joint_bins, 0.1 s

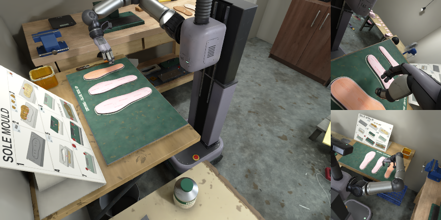R joints 147 63 31 101 -32 -70 -77, 427 -212 90, -1 1 -100, -3 100 1, 24, tips 13 22 104, 20 58 105, 5 59 105, -9 34 54. Torso joints 703. Base. Camera 642 639 597, -37 -59 -72, -84 54 0

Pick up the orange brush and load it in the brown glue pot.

130 133 125 116 126 116 118 78 128 128 128 128 128 128 128 128 128 128 128 128 128 128 128 128
